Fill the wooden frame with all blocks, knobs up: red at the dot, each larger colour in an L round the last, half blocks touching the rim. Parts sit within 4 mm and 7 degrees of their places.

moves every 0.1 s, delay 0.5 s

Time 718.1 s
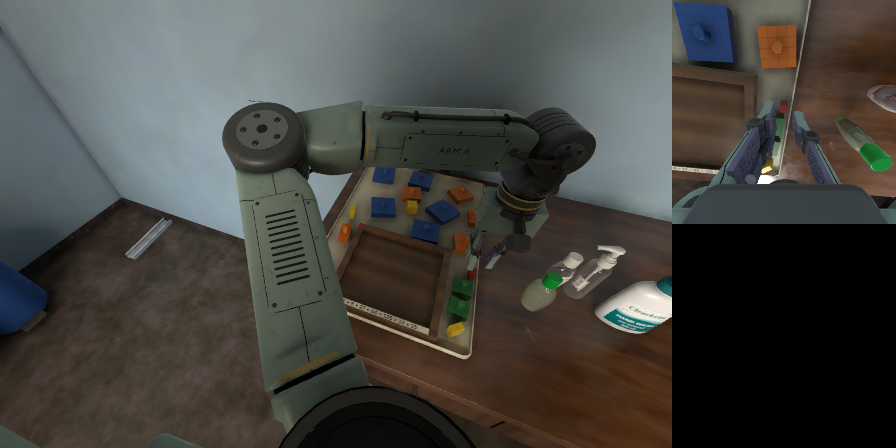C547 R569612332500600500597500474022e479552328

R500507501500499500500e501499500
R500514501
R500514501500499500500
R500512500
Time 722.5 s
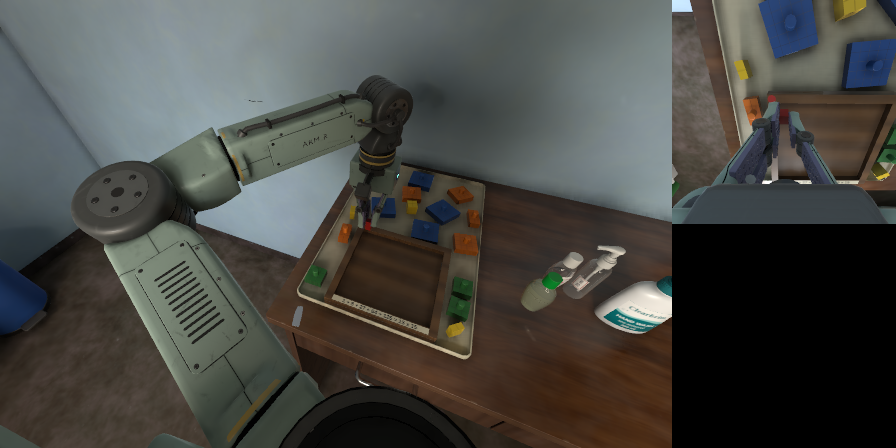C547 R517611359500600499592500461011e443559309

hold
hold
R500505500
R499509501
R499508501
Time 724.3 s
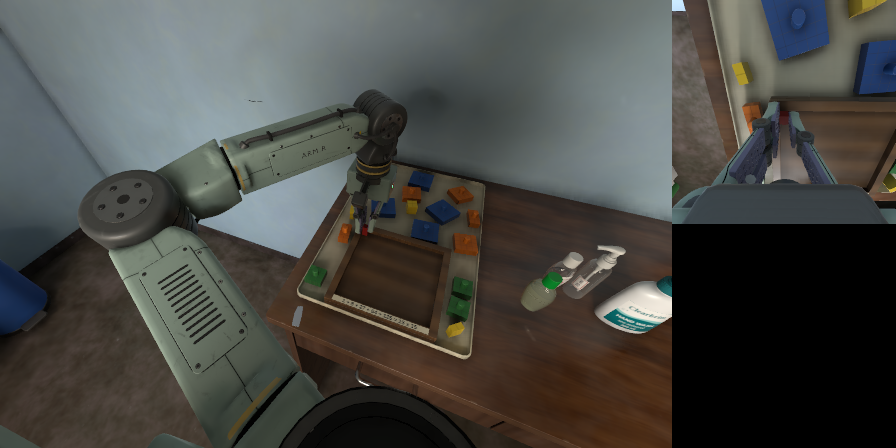C547 R517616360500600500592500461016e443562309

R496485508500497500500e502490499
R492487516500493500506
R489492523500489500500
R487498526500487500500
R488501524501489500500
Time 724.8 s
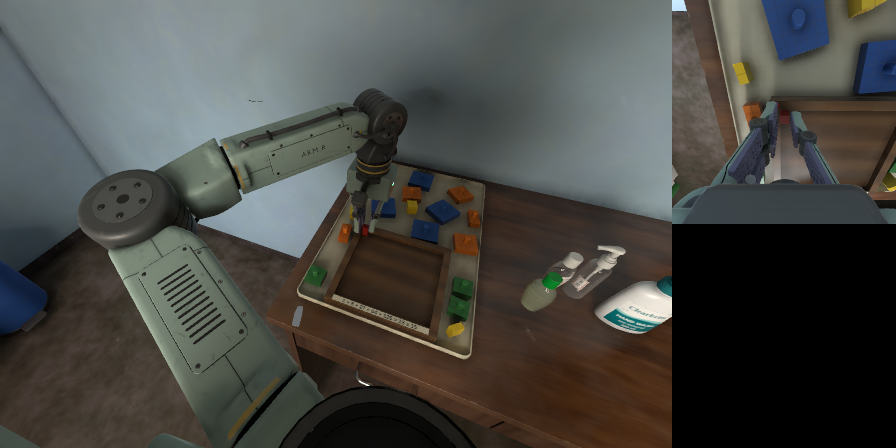C547 R517614360500600500592500461016e443561309

R492502517501493500500
R496504509501496500500
R499506503
R500506501500499500500
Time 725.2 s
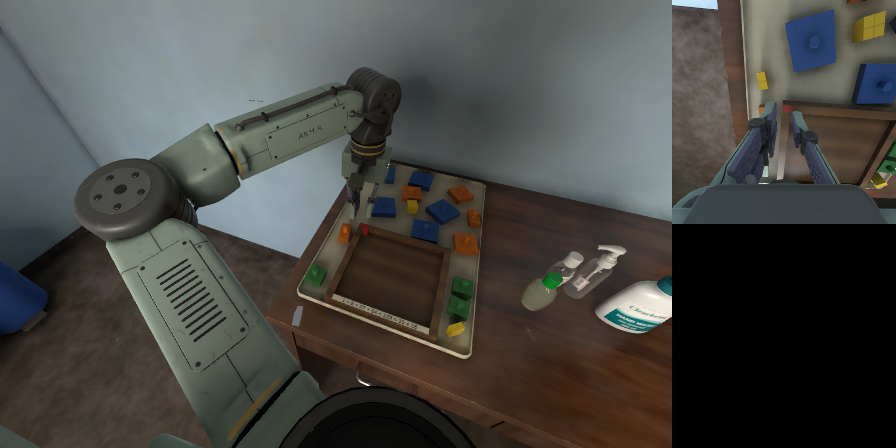C547 R513609368500600499596500473022e445558310

R500505500
hold
R500502499
Re500496499
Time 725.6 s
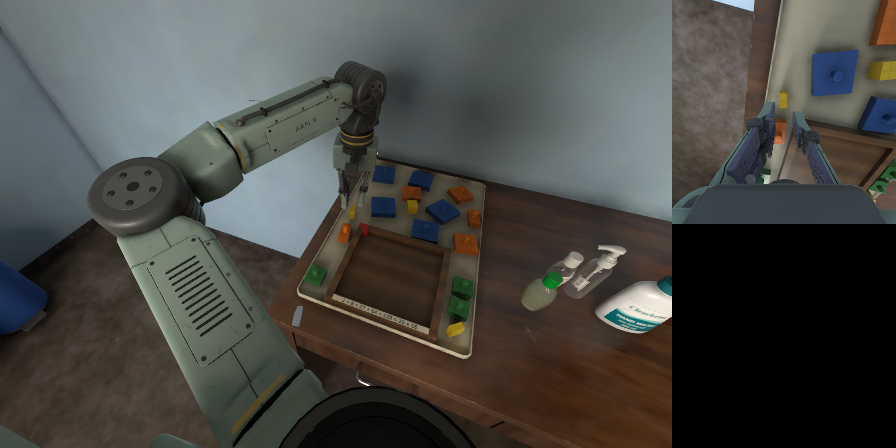C547 R510610374500600500599500483022e446560311

hold
hold
hold
R500505500500501500500
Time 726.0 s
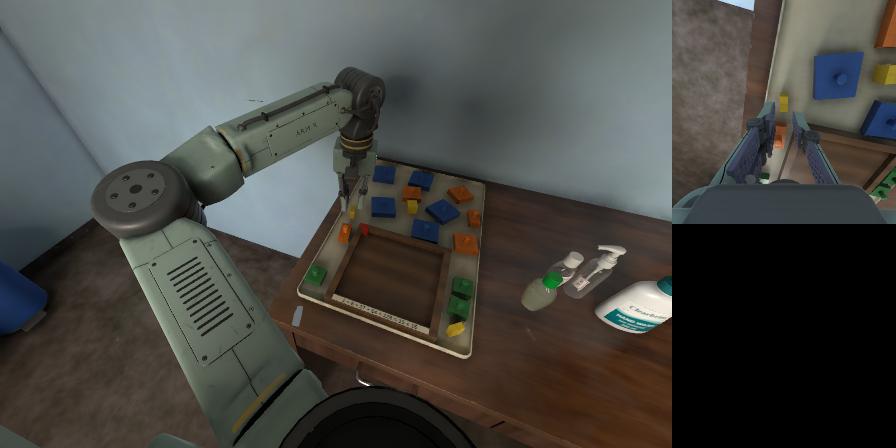C547 R510612374500600500599500484022e446560311

R499510500
R499513500
R500513500
R500510500
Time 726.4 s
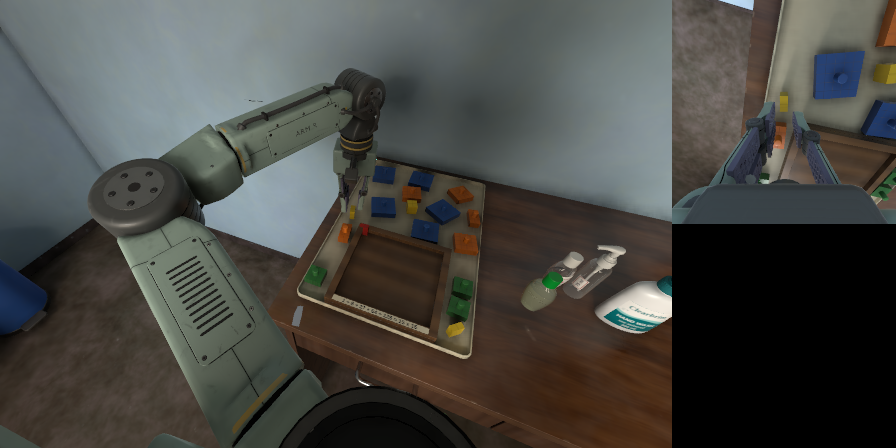C547 R510613374500600500599500483022e446559311

R500506500500500500486
R500504500
hold
hold
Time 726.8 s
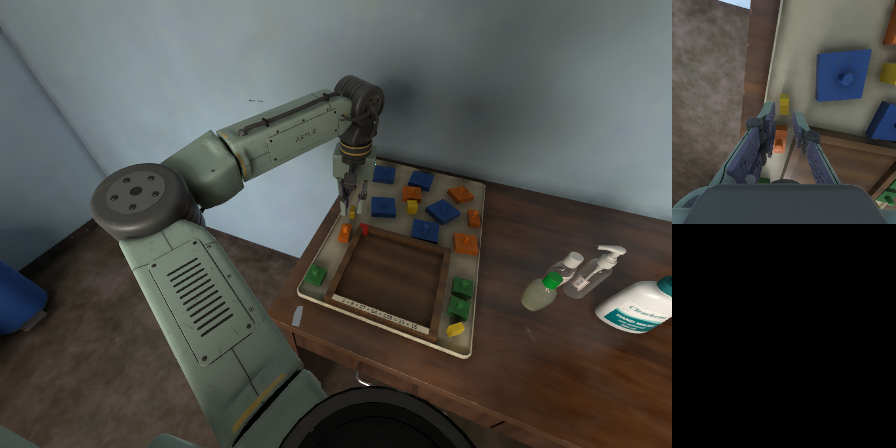C547 R510617374500600500598500483022e445562311

R500500500
hold
R500500500500500500497
R500499499500500500497
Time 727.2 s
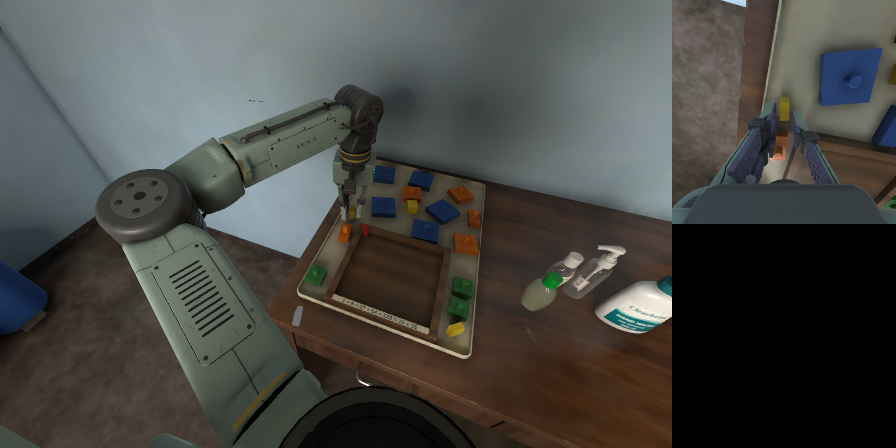C547 R510620374500600500598500483012e445563311

R501492496500501500497
R502484490500503500497
R505477477500507500497e494487491
R507474466500511500497e491485487
R508481462500512500497e490489486
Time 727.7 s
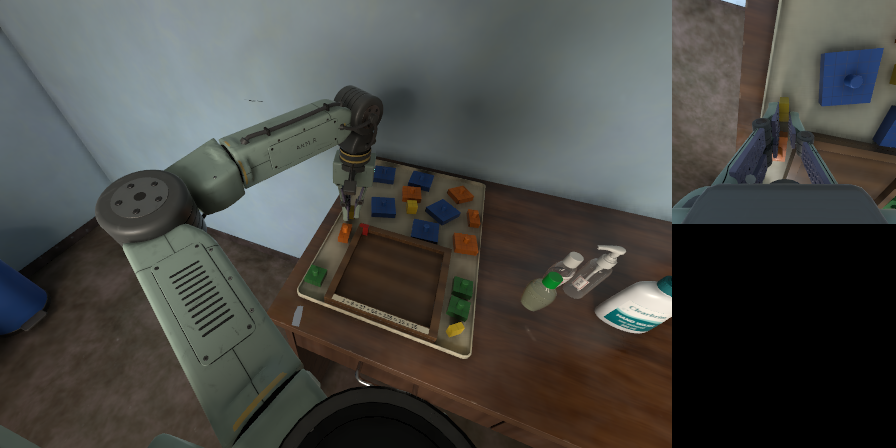C547 R510620374500600500598500483011e445563311

R508491465500510500497e490496488
R505497475499507500497e494498493
R503500485499504500497
R502500493499502500497
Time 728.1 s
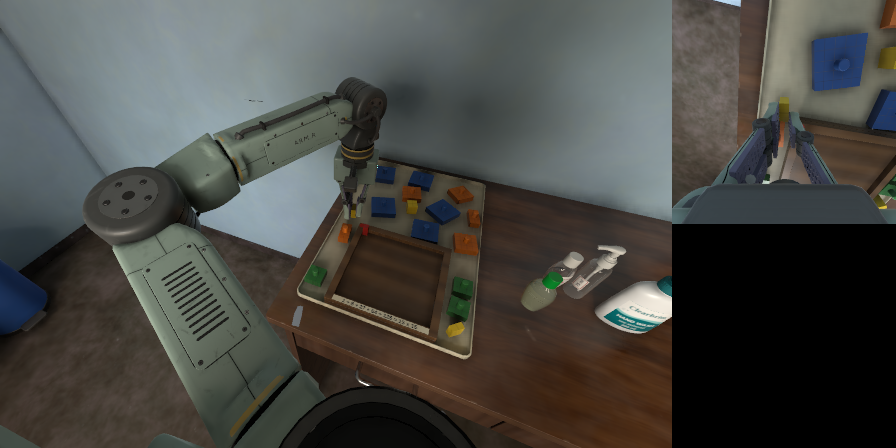C547 R511612366500600500597500475011e442559307

R501500498499501500497
R500500500499501500497
R500501500500500500497
R500500500500500500497
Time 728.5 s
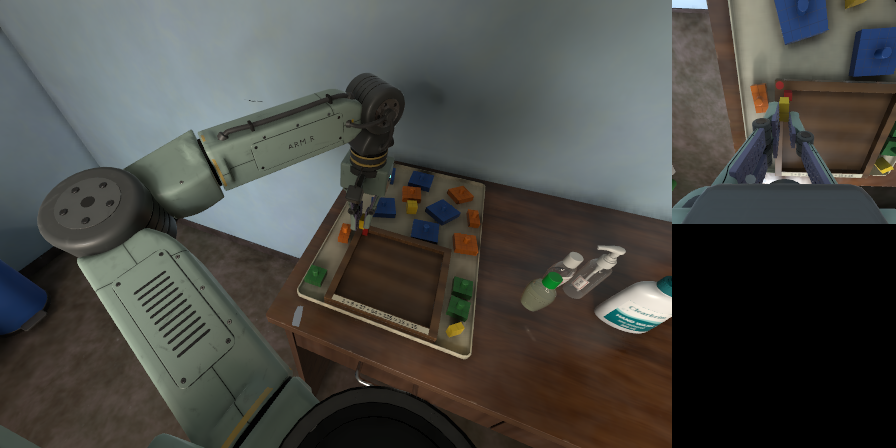C547 R514608353500600501593500462011e439557304

R500500500500500500504
hold
hold
hold
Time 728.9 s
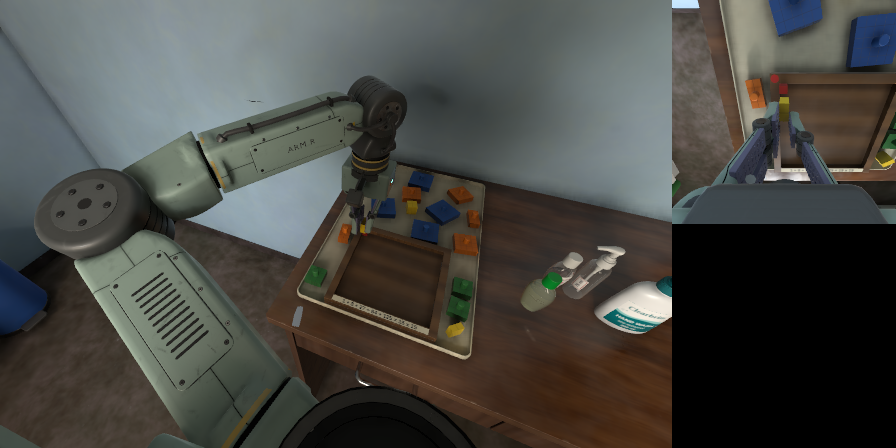C547 R514608352500600500592500461011e439558304

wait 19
R500501500
hold
R500502500
hold
hold
hold
hold
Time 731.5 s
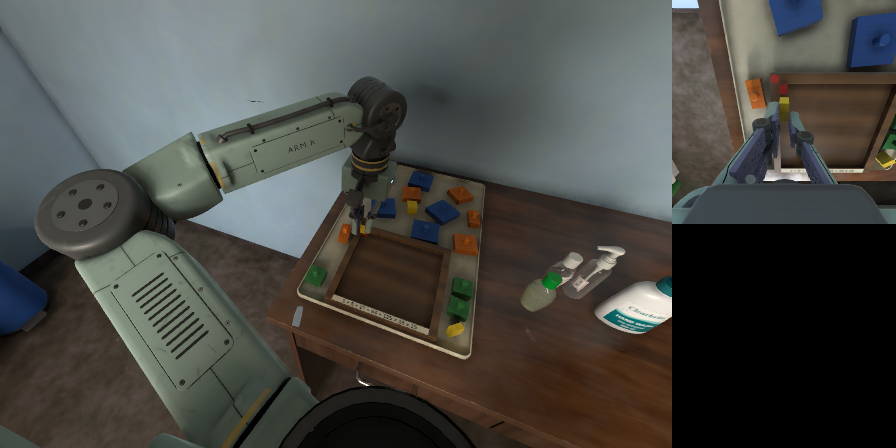C547 R514609352500600500592500461011e439558304

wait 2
R500508500
R500515500
R500515500
R499512501
R499509501
R500507501
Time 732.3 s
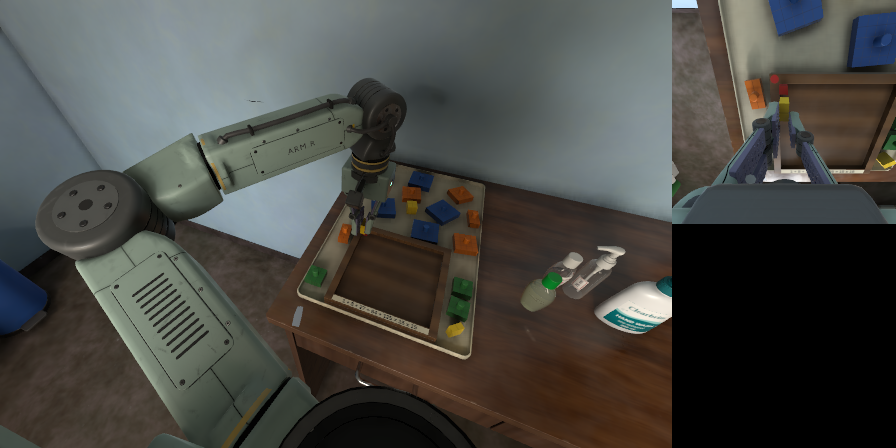C547 R514609352500600500592500461011e439559304

R500504501
R500503501
hold
hold
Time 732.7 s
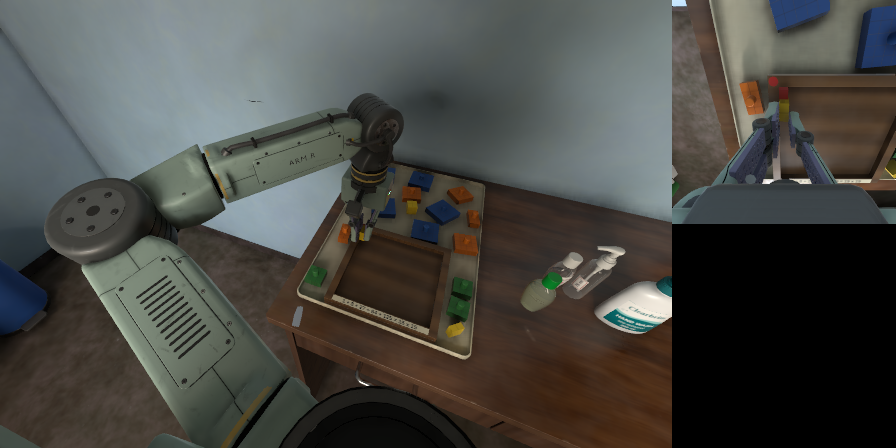C547 R514616352500600500592500461011e438562304

R499501500500500500510
R499501500500500500506
hold
hold
